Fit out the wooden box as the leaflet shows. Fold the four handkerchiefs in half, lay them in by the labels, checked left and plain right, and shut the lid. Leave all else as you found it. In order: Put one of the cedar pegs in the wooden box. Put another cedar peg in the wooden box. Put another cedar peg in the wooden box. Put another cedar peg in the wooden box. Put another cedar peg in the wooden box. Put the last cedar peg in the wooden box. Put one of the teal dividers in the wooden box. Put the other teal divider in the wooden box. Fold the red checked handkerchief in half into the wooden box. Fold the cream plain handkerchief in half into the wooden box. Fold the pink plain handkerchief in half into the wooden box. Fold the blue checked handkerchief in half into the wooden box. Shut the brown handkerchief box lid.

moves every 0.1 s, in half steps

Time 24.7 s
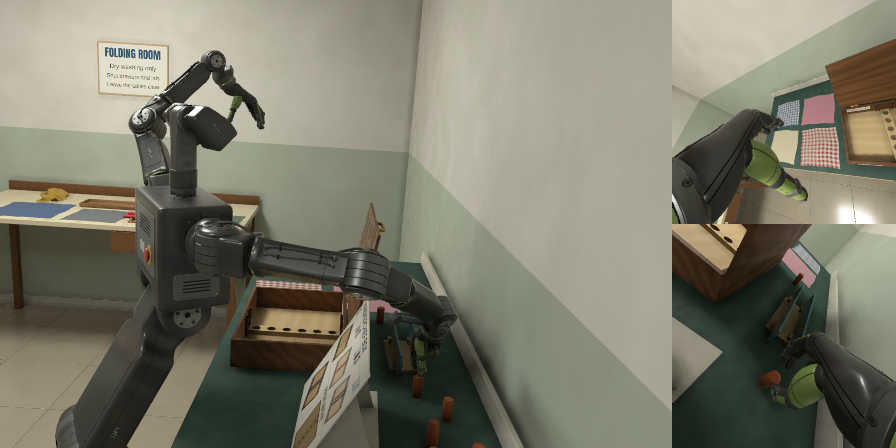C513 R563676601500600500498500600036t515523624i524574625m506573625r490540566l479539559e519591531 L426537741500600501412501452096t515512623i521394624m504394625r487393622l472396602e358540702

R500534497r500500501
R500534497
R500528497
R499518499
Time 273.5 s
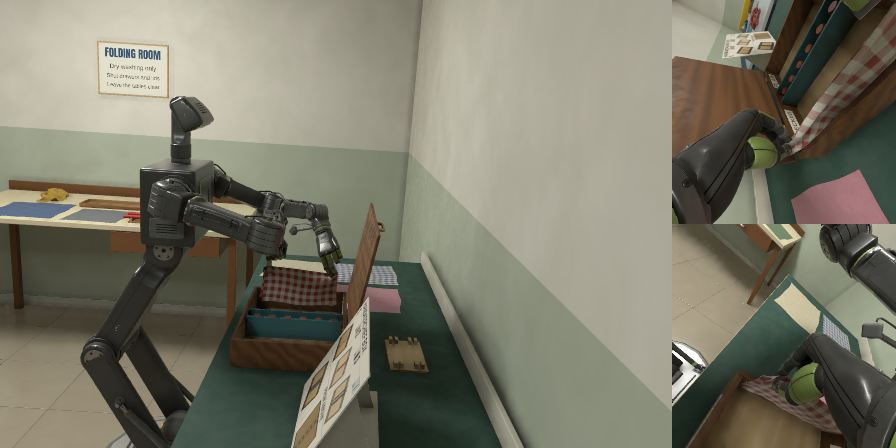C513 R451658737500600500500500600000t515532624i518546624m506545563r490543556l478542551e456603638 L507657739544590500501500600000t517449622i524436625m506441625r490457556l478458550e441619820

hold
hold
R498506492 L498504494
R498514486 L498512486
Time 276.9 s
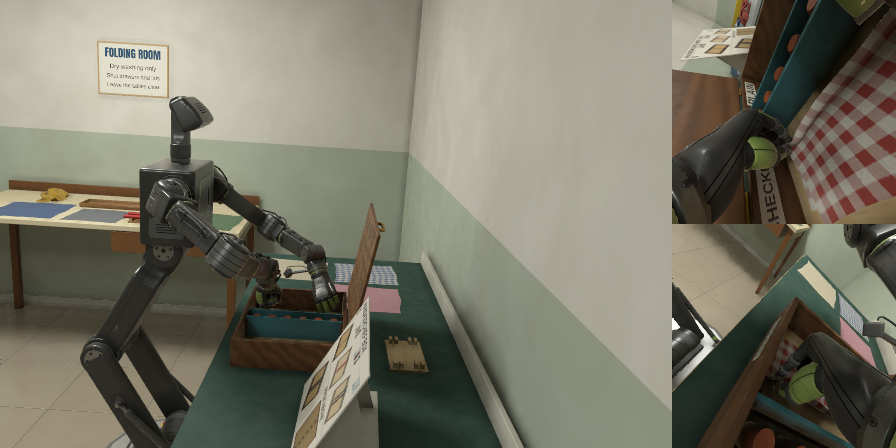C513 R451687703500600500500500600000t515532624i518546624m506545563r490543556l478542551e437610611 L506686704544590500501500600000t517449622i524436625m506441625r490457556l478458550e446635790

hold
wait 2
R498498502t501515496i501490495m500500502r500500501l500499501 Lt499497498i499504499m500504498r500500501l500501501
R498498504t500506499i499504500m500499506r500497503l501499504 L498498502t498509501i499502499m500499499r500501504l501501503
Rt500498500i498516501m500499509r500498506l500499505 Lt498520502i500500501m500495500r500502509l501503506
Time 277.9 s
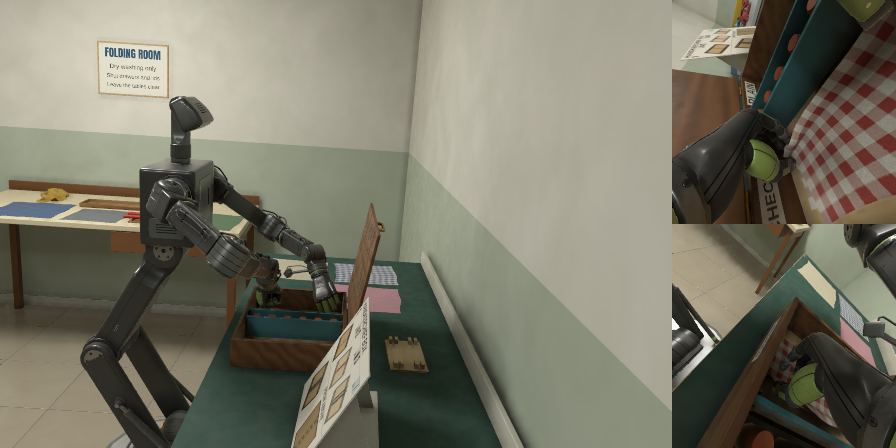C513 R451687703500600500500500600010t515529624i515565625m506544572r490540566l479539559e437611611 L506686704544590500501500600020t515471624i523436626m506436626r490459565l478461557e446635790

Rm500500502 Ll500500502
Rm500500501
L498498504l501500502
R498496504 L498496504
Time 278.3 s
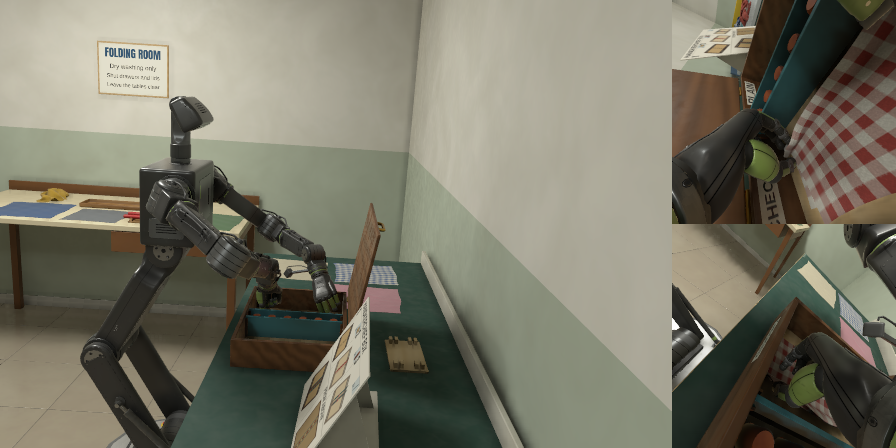C513 R451687703500600500500500600010t515529624i515565626m506544574r490540566l479539560e437611611 L507686705544590500501500600020t515471624i523436626m506436626r490459566l479461559e446635790

L498494504
R498490504 L498490504
R498484502 L498484502
R498474502 L498474500
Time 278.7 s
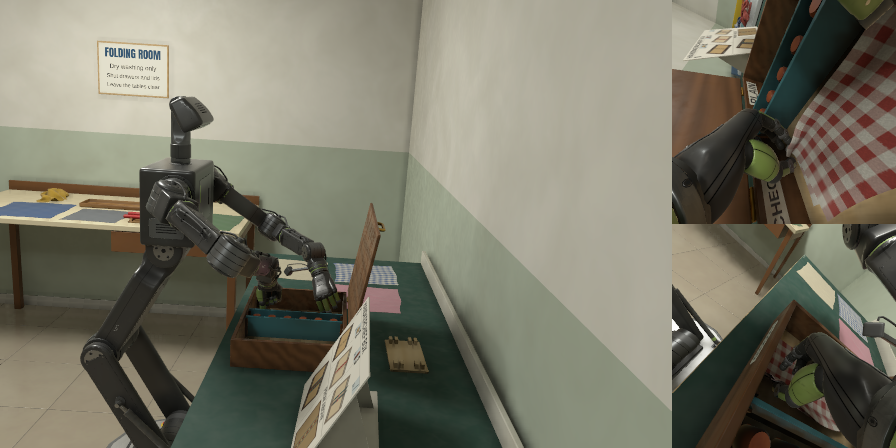C513 R451685703500600500500500600010t515529624i515565626m506544574r490540566l479539560e437610611 L507684705544590500501500600020t515471624i523436626m506436626r490459566l479461560e446634791

R498464502 L498464500
R496454502e506472496 L498454502
R496446504 L498444504e514474510
R498440508 L498440506e514472512
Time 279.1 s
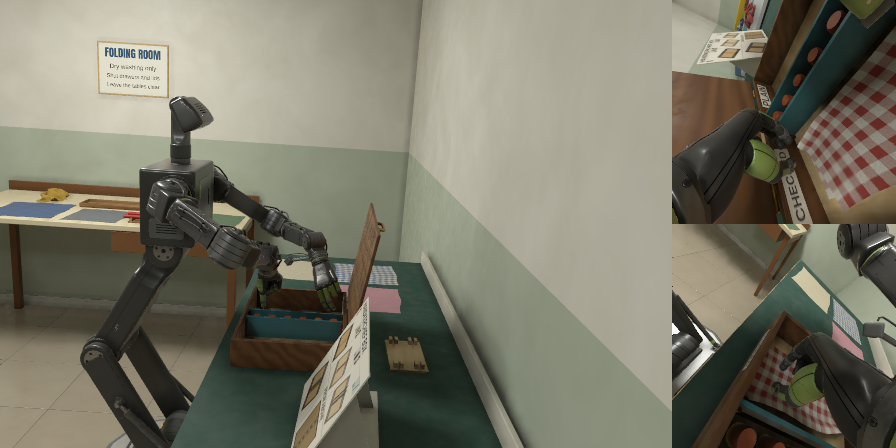C513 R451675704500600500500500600010t515529624i515565626m506544574r490540566l479539560e438605609 L506673705544590500501500600020t515471624i523436626m506436626r490459566l479461560e448631793

R498440510 L498440510e512474512
R498446512 L498446514e510478514
R496450516 L498448516
R496468512 L498468512
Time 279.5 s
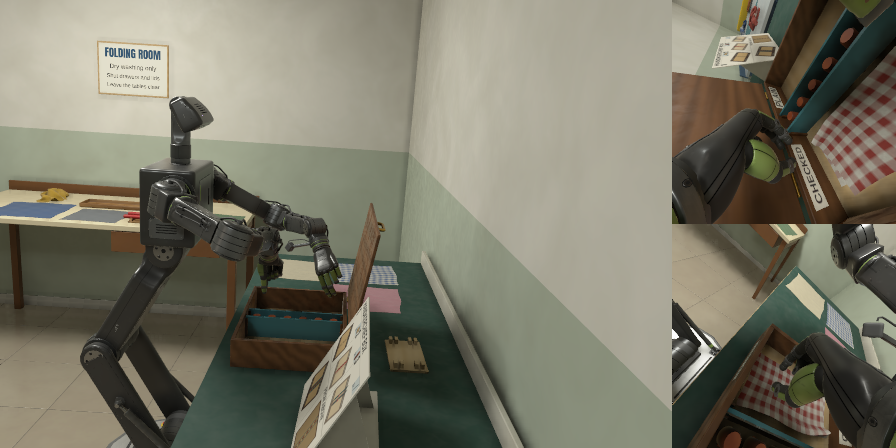C513 R451664706500600500500500600010t515529624i515565626m506544574r490540566l479539560e439599610 L507663708544590500501500600020t515471624i523436626m506436626r490459566l479461560e450625796

R498486506
L498498500
hold
hold
hold
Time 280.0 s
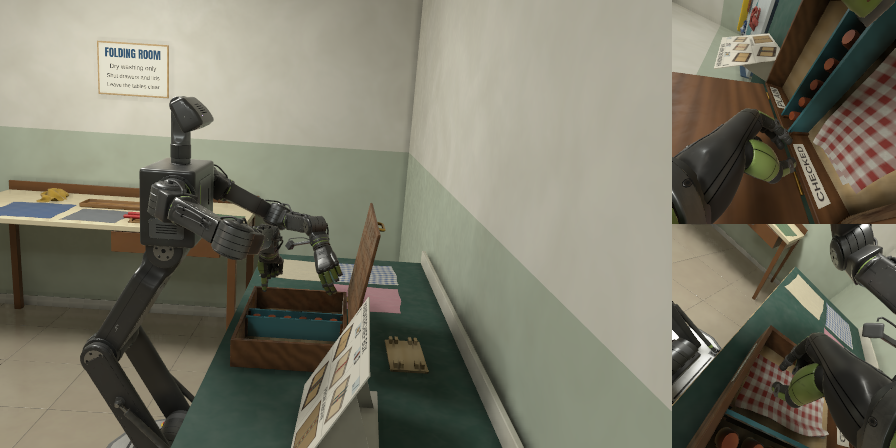C513 R451663706500600500500500600010t515529624i515565626m506544574r490540566l479539560e440599610 L507662708544590500501500600020t515471624i523436626m506436626r490459566l479461560e450625796

Li500499500
Lt500507502i500490502m500506495
Lt499521502i497476502m499518480
Lt500534500i496466499m500521463
Lt500533497i492470496m501514460
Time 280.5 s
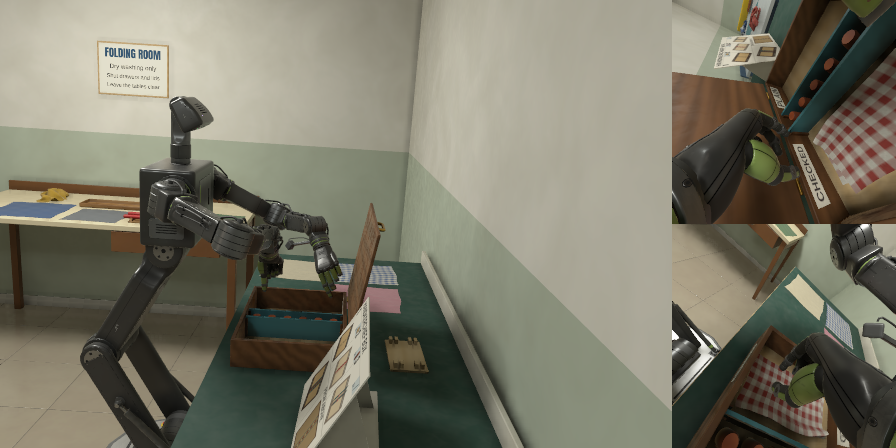C513 R451663706500600500500500600010t515529624i515565626m506544574r490540566l479539560e440599610 L507662708544590500501500600042t515490626i521412628m505454604r490459566l479461560e450625796

Lt501522497m501503474
Lm500500488
Lm500500495
Lt500501500m500499496
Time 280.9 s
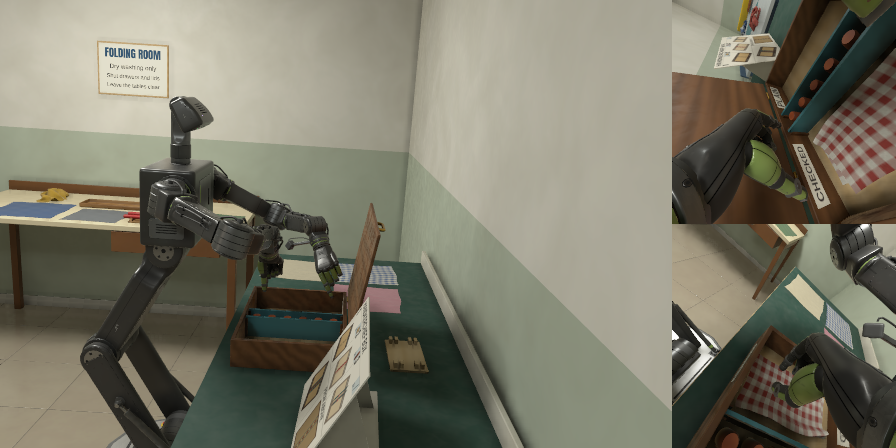C513 R451663706500600500500500600010t515529624i515565626m506544574r490540566l479539560e440599610 L507662708544590500501500600071t515512623i515395624m506457577r490459566l479461560e450625796

B500501500
B500506500
B499513500
B498521500
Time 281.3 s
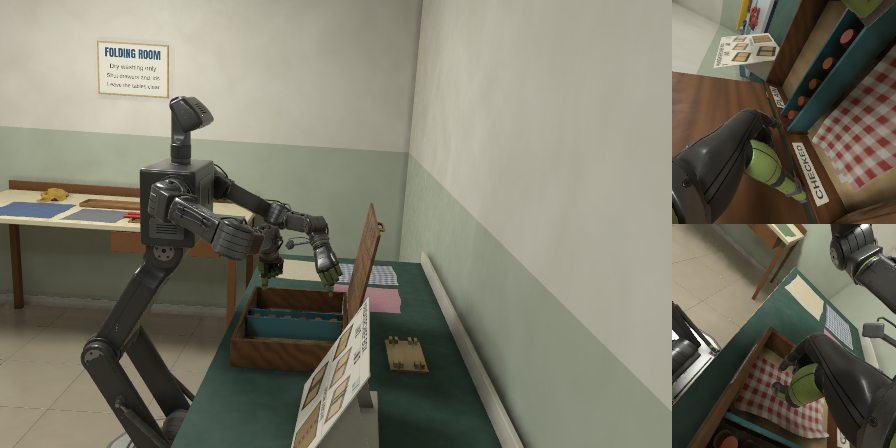C513 R451663708500600500500500600010t515529624i515565626m506544574r490540566l479539560e440599612 L506662709544590500501500600072t515512623i515395624m506456574r490459566l479461560e450625799

B498529500
B498536500
B497543500
B496549500
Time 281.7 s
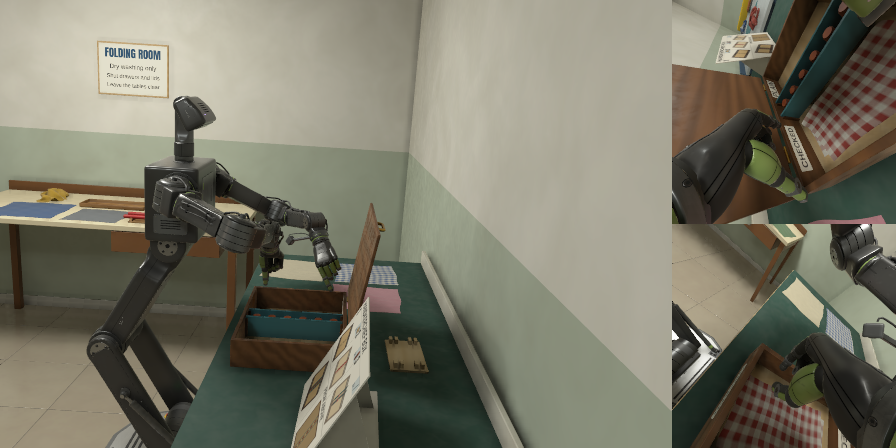C513 R450663724500600500500500600010t515529624i515565626m506544574r490540566l479539560e439599628 L506662725544590500501500600072t515512623i515395624m506456574r490459566l479461560e449625814

B496554500
B496558500
B496561500
B496564500
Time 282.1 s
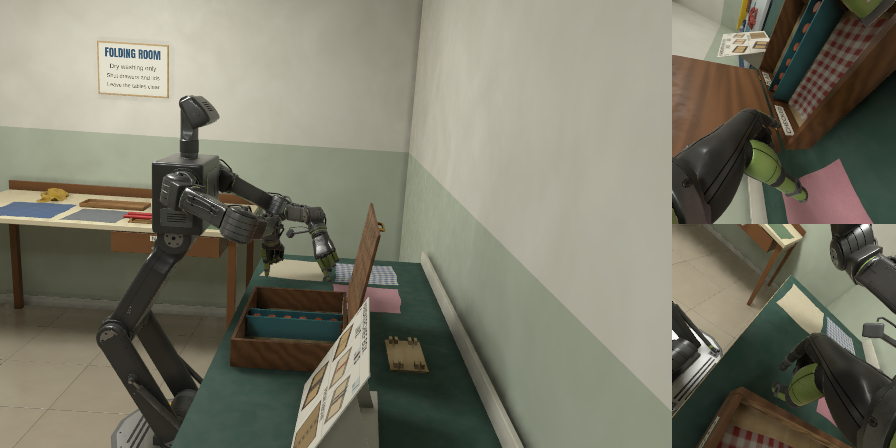C513 R448663748500600500500500600010t515529624i515565626m506544574r490540566l479539560e437599652 L504662750544590500501500600072t515512623i515395624m506456574r490459566l479461560e448625839

B496567500
B495568500
B495568500
B495567500
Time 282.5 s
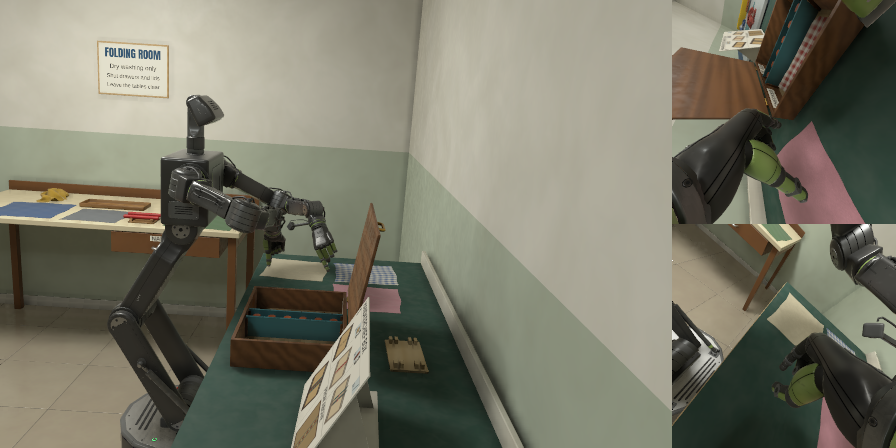C513 R446663778500600500500500600010t515529624i515565626m506544574r490540566l479539560e435599681 L502662779544590500501500600072t515512623i515395624m506456574r490459566l479461560e446625868

B496566499
B496563500
B496559500
B496555500
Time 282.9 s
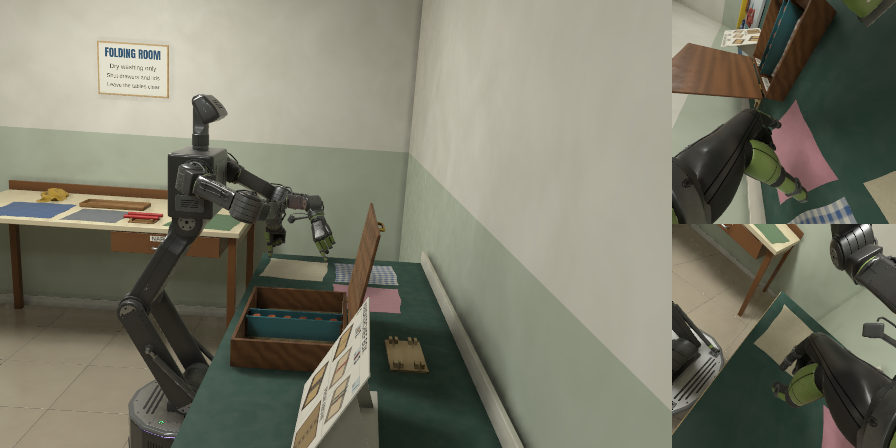C513 R445663806500600500500500600010t515529624i515565626m506544574r490540566l479539560e434599709 L500662807544590500501500600072t515512623i515395624m506456574r490459566l479461560e444625895

B497550500
B497544500
L498498498 B497537500
B498531500
